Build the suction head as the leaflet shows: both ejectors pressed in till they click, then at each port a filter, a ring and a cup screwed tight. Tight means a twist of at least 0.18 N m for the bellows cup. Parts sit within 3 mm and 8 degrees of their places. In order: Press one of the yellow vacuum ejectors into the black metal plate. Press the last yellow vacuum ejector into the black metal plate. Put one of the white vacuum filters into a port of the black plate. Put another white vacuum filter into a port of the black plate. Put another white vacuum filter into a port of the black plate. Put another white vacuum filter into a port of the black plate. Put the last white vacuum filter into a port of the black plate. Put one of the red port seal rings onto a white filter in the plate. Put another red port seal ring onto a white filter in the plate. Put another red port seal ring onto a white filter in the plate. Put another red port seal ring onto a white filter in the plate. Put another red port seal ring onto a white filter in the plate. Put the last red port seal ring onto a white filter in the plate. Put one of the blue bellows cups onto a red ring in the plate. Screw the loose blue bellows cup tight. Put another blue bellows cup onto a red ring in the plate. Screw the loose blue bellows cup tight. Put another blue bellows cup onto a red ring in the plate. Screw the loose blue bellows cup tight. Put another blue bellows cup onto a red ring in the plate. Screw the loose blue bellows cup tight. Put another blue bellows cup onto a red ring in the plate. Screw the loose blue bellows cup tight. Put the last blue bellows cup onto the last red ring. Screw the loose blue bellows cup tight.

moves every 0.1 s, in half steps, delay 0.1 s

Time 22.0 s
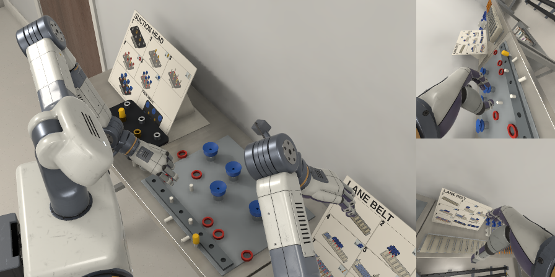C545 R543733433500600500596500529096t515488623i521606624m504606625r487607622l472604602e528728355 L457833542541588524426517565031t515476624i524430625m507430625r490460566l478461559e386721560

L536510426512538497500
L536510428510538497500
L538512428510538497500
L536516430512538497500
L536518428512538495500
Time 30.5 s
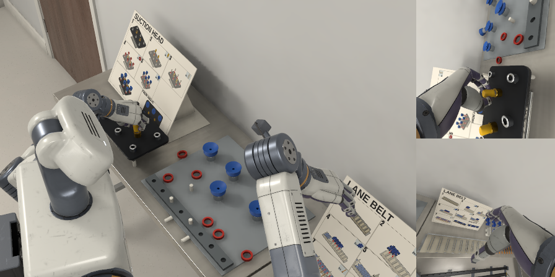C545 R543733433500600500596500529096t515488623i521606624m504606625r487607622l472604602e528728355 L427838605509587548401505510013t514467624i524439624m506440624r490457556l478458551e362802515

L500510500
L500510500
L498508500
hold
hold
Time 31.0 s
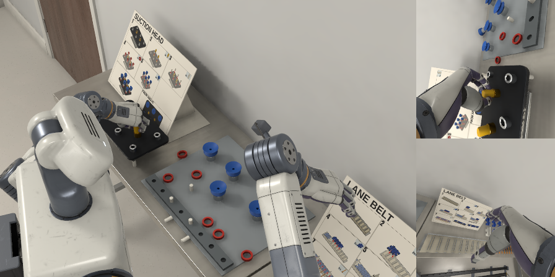C545 R543733432500600500596500529096t515488623i521606624m504606625r487607622l472604602e528728355 L427840604509587548401505510013t513467624i524439624m506440624r490457556l478458551e362803515

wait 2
L498504500t503487496
L498500500
L498496502
L498494502
L498494500
hold
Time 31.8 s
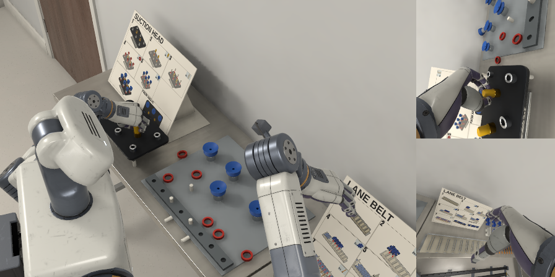C545 R543733433500600500596500529096t515488623i521606624m504606625r487607622l472604602e528728355 L427839605509587548401505510013t515466624i524438625m506439625r490457556l478458551e362802515

L500500500
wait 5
Lt501493498i499505499m500503499
Lt500499500i500501500m500501500
L500498500t500502500i500498500m500498500
Lt500504500i500496500m500496500
Lt500507500i500493500m500493500r500501501l500501501
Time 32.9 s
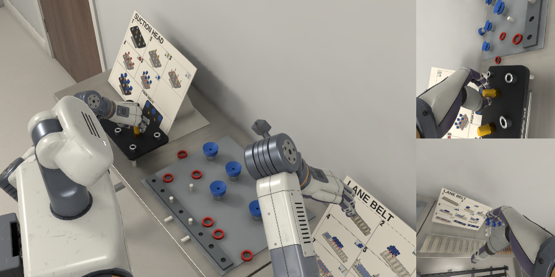C545 R543733433500600500596500529096t515488623i521606624m504606625r487607622l472604602e528728355 L427839605509587548401505510016t514468624i524437625m506438625r490457556l478458551e362802515

Lt500507500i500493500m500493500r500501502
Li499497500m500496500r500502506l500502503
Lr500501504l501502506
Lr500502507l501501504
Lr500501505l500500503
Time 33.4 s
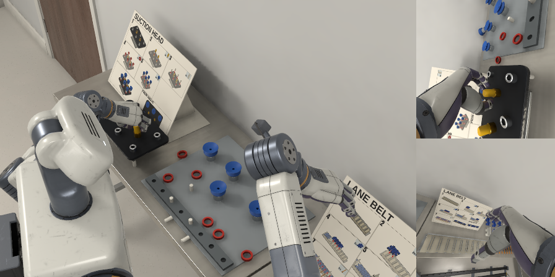C545 R543733433500600500596500529096t515488623i521606624m504606625r487607622l472604602e528728355 L427839605509587548401505510029t514475624i524431625m506431625r490459560l478460554e362802515

L500490500l500500502
L500466500r500500502
L509446490496498500500t501496500i500503500m500504500l501501502
L532444468488490499500
L553458445482480499500i500503500m500504500
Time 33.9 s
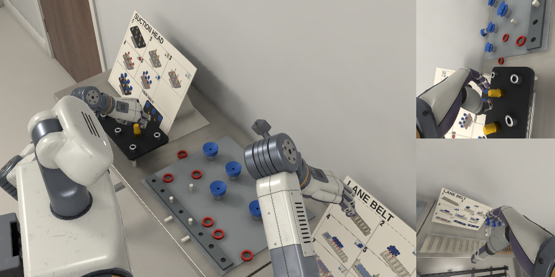C545 R543733433500600500596500529096t515488623i521606624m504606625r487607622l472604602e528728355 L427833604509588547401505509028t514475624i523431625m506432625r490460566l478461559e360801516

L569484430478476499500t500497500i500503500m500503500
L576504424476476497500i500503500
L578516422476478497500i500500501
L576520424478478497500i500501500
L576526422476476497500t500497500m500502500e543542486
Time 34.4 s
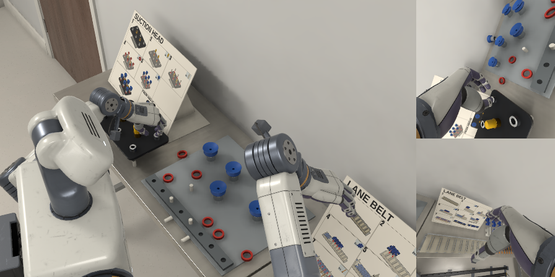C545 R543733433500600500596500529096t515488623i521606624m504606625r487607622l472604602e528728355 L446830584502595530401506487019t515470624i523435625m506437625r490460566l479461559e364805515

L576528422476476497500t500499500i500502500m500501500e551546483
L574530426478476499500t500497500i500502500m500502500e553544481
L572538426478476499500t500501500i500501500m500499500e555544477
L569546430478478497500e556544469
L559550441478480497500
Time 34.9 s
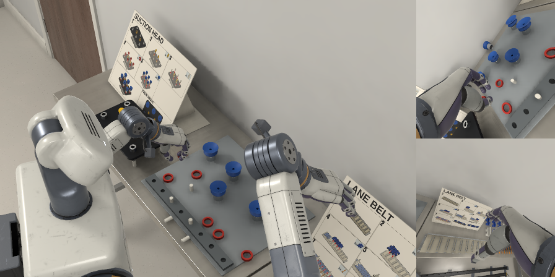C545 R543733433500600500596500529096t515488623i521606624m504606625r487607622l472604602e528728355 L465839564499599510406503465016t515468624i523438625m506438625r490460566l479461559e378817509

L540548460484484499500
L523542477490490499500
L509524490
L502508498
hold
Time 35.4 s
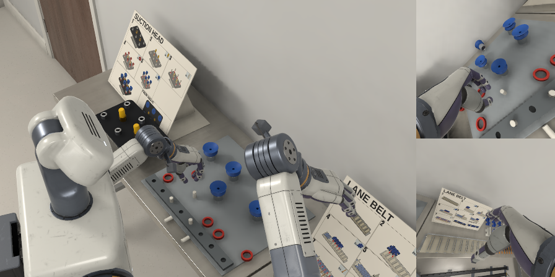C545 R543733433500600500596500529096t515488623i521606624m504606625r487607622l472604602e528728355 L473848556500600500410500456017t515469624i523437625m506437625r490460566l479461559e384821504

hold
hold
L505496484500506500500
L512490463500512502500
L521488443500518502500
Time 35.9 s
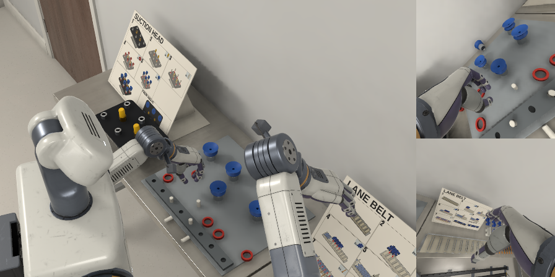C545 R543733433500600500596500529096t515488623i521606624m504606625r487607622l472604602e528728355 L473848554500600500409500458017t515469624i523437625m506437625r490460566l479461559e383820504

L525490437500520500500
L519502447498518500500
L512514463498512500500
L507514484500506500500
hold
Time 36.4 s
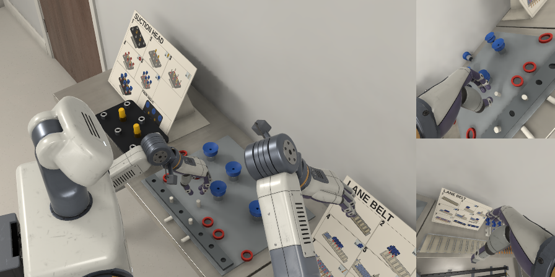C545 R543733432500600500596500529096t515488623i521606624m504606625r487607622l472604602e528728355 L478848542499600500404499471017t515469624i523437625m506437625r490460566l479461559e383821503

L500500500
hold
hold
L502514496
L504530492500502498500t500496500i500504500m500504500
L502538492
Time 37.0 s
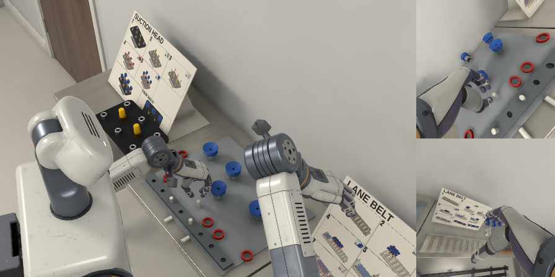C545 R543733433500600500596500529096t515488623i521606624m504606625r487607622l472604602e528728355 L478850541500600500404500472017t515469624i523437625m506437625r490460566l479461559e383821501

L500534496i500504500m500505500
L500520500t500497500i500505500m500505500
L500508500t500497500m500505500
Lt500497500i500505500m500505500
Lt500501500i500501500m501500500
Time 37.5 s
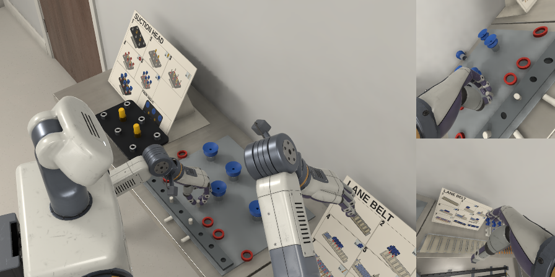C545 R543733433500600500596500529096t515488623i521606624m504606625r487607622l472604602e528728355 L478856540500600500404500472006t515465624i524444626m506444625r490460566l479461559e382821500

Lt500496499i500502499m500501499
L498498500t501491497i499503498m500503498r500500497l500499498
L494476508500496500500t501488496i499505498m499505497l501500497e504502500
L489452521500490500500r500500497
L472442545500484500500i499506498m500505498r500500497l501500498
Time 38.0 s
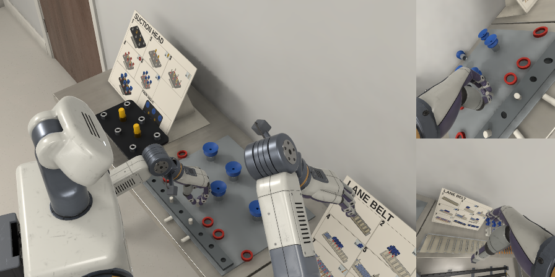C545 R543733433500600500596500529096t515488623i521606624m504606625r487607622l472604602e528728355 L478853541500600500404500471004t515463624i524444625m506445625r490460564l479461557e383821500

L456446570500480500500r500500497l500500498
L442454589500476500500l500500498
L441464593500476500500r500500497l500500498
L441472595500476502500
L441474595500476502500r500499497l500499498e495488526
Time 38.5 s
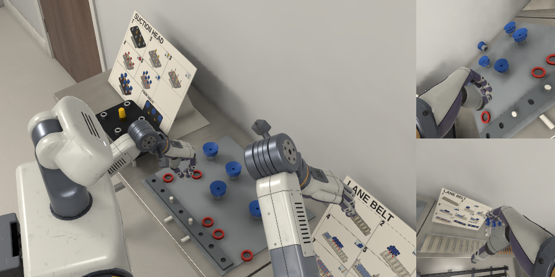C545 R543733433500600500596500529096t515488623i521606624m504606625r487607622l472604602e528728355 L465841561501600500412501453003t515463623i524445625m506445625r491460560l479461554e379817508

L441476597500474500500
L441478597500474500500
L439480595500476500500r499499499l500499499
L439480595500476500500
L439478595502476502500
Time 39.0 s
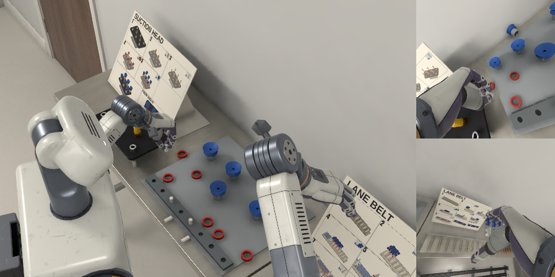C545 R543733433500600500596500529096t515488623i521606624m504606625r487607622l472604602e528728355 L451836583501600499423500436003t515463623i524445625m506445625r490459557l479460552e378815514

L441478597502476502500r500499499l500499499
L439478597500476502500
L441478595500476500500
L439478595502474500500
L439482595502476500500
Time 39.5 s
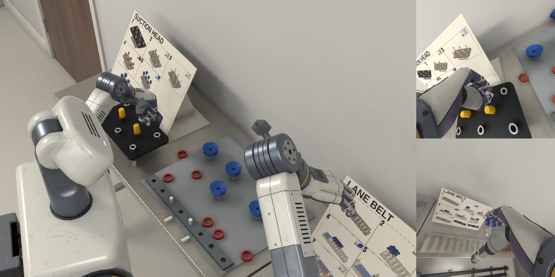C545 R543733433500600500596500529096t515488623i521606624m504606625r487607622l472604602e528728355 L436830608501600499438500422003t515463623i524445625m506445625r490458556l478458551e379809525

L439486597502476502500
L441494597502476502500
L443514593500476502500
L446530585500476500500
L461544560502480500500
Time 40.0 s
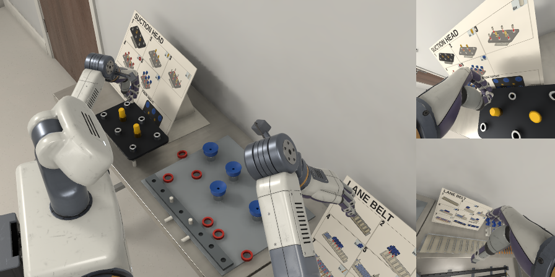C545 R543733433500600500596500529096t515488623i521606624m504606625r487607622l472604602e528728355 L419829635501600499458499409003t515463623i524445625m506445625r490458556l478458551e383800540

L480550531502488502500
L495536510502494502500
hold
hold
hold
